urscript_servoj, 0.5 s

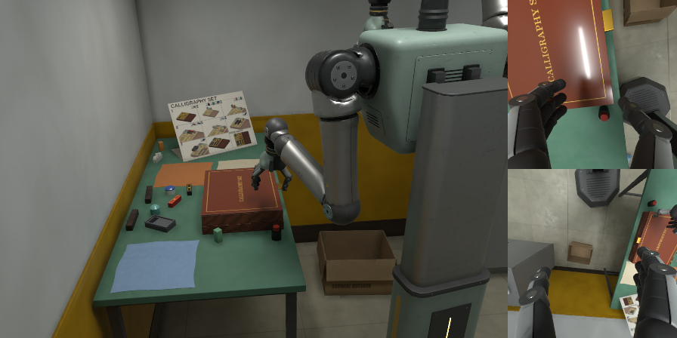R joints 144 21 -119 105 -71 47 78, 477 -104 560, 0 0 -100, 0 100 0, 126, tips 0 -75 145, 23 74 147, 0 74 147, -23 74 147. L joints -10 -5 12 124 -6 -99 57, 438 288 166, 25 2 -97, -42 -90 -13, 80, tips 0 49 145, 23 -48 147, 0 -48 147, -23 -48 147. Torso joints 910. Base. Camera -851 666 858, 88 -22 -42, -26 -97 -4
servoj([2.5213, 0.3631, -2.0830, 1.8267, -1.2371, 0.8147, 1.3697]) # right
rq_move(0) # right
set_thumb([0.000, -0.075, 0.145]) # right
set_index([0.023, 0.074, 0.147]) # right
set_middle([0.000, 0.074, 0.147]) # right
set_ring([-0.023, 0.074, 0.147]) # right
servoj([-0.1689, -0.0924, 0.2131, 2.1627, -0.1085, -1.7220, 0.9919]) # left
rq_move(94) # left
set_thumb([0.000, 0.049, 0.145]) # left
set_index([0.023, -0.048, 0.147]) # left
set_middle([0.000, -0.048, 0.147]) # left
set_ring([-0.023, -0.048, 0.147]) # left
set_torso([0.910])
set_base([0.000, 0.000, 0.0000])

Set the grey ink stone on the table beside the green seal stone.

servoj([2.5266, 0.3673, -2.0754, 1.8385, -1.2382, 0.8145, 1.3799]) # right
servoj([-0.1758, -0.0959, 0.2150, 2.1721, -0.1085, -1.7218, 0.9889]) # left
rq_move(93) # left
set_thumb([0.000, 0.050, 0.145]) # left
set_base([0.119, -0.033, 0.2442])
